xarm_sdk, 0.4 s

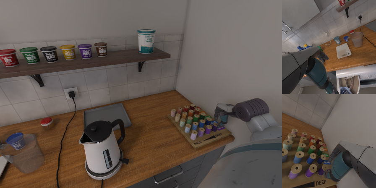R 273 -768 95, 9 -12 -99, 66 -73 15, 19, tips 22 30 153, 23 85 155, 8 55 89. L 447 455 327, 0 0 -100, -100 0 0, 119, tips 21 14 152, 30 -130 154, 6 -130 154. Base. Head -39 32. Camera 119 -57 631, 66 -54 -52, -64 -77 0
right.set_servo_cartesian([273.2, -767.6, 94.9, 171.3, 0.9, 42.1])
right.set_gripper_position(136)
right.move_thumb(21.6, 30.5, 153.2)
right.move_index(22.8, 85.2, 155.1)
right.move_middle(8.4, 54.6, 89.2)
left.set_servo_cartesian([447.3, 454.7, 326.5, -180.0, 0.0, -90.0])
left.set_gripper_position(850)
left.move_thumb(21.4, 13.5, 151.9)
left.move_index(29.9, -129.6, 153.6)
left.move_middle(5.8, -130.1, 154.5)
base.move(0.0, 0.0, 0.0)
head.move(-39.5, 31.6)

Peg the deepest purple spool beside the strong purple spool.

right.set_servo_cartesian([237.6, -747.0, 168.9, 175.6, 0.7, 43.4])
right.set_gripper_position(134)
right.move_thumb(21.2, 30.7, 153.2)
right.move_index(23.2, 85.3, 155.1)
right.move_middle(8.4, 54.3, 92.9)
left.set_servo_cartesian([447.2, 454.8, 326.4, -180.0, 0.0, -90.0])
